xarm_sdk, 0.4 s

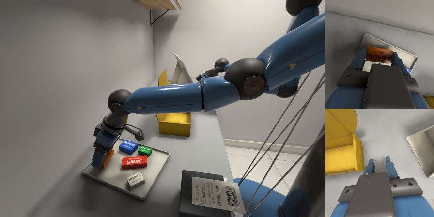R 492 -278 98, 67 0 -74, 0 -100 0, 34. L 778 251 46, 42 0 -91, 0 -100 0, 72. Base. Camera 502 624 423, 16 -89 -44, -98 -18 0
right.set_servo_cartesian([491.7, -277.9, 98.0, 179.9, -41.9, 0.1])
right.set_gripper_position(311)
left.set_servo_cartesian([778.2, 250.7, 45.7, 179.8, -25.0, 0.1])
left.set_gripper_position(653)
base.move(0.0, 0.0, 0.0)

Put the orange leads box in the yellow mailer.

right.set_servo_cartesian([491.4, -278.0, 98.3, 179.9, -42.0, 0.1])
left.set_servo_cartesian([777.5, 250.6, 87.8, 179.9, -25.0, 0.1])
left.set_gripper_position(565)
